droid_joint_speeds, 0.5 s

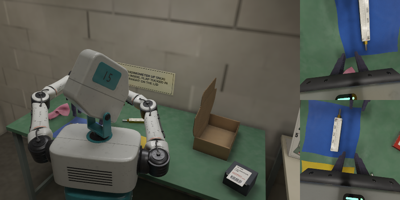R joints 103 -10 -97 46 -70 78 -18, 553 131 52, 8 25 -96, 95 -30 0, 36. L joints 104 30 -103 47 -79 94 -92, 616 321 51, 1 3 -100, -95 30 0, 38. Torso joints 215. Camera -712 -258 901, 88 7 -47, 11 -99 5

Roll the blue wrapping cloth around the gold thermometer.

[-0.10, -0.05, -0.04, -0.07, -0.04, -0.05, -0.05, 0.72, -0.11, 0.02, 0.01, -0.04, 0.01, -0.09, -0.04, 0.73, 0.000]
